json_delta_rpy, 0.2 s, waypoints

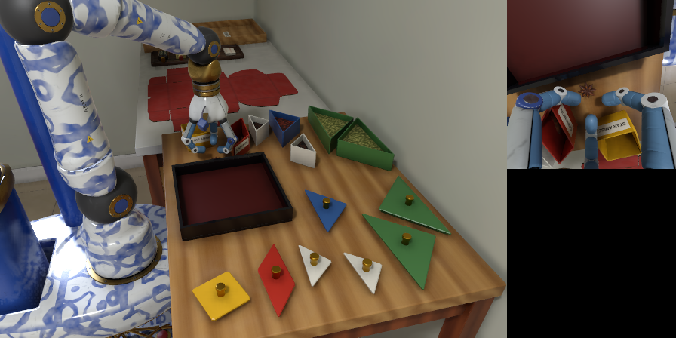R 287 166 891, 0 1 -100, -71 71 0, 34, tips 0 -25 133, 21 13 133, -22 12 133. Base. Camera 208 -649 1384, 18 81 -56, 97 -23 -2

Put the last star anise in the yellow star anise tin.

{"arm": {"position": {"x": 3.0, "y": -7.0, "z": -13.6}, "rotation": {"roll": 0.0, "pitch": 0.0, "yaw": 8.5}, "grip": 0.18, "thumb": {"thumb_x": 0.0, "thumb_y": 2.9, "thumb_z": -1.0}, "index": {"index_x": -3.5, "index_y": -2.0, "index_z": -2.0}, "middle": {"middle_x": 3.5, "middle_y": -2.0, "middle_z": -2.0}}, "base": {"forward": -0.1, "left": 0.0, "turn_left": 0.0}}
